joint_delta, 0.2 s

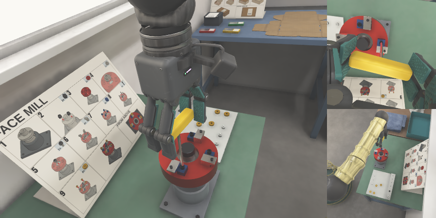R joints 111 8 82 81 -69 -89 -87, 741 184 273, 0 -1 -100, 36 93 -1, 83. Torso joints 570. Base. Camera 658 434 522, 30 -73 -61, -95 -28 -14

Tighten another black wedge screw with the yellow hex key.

R484504522503480485247490 B500500500
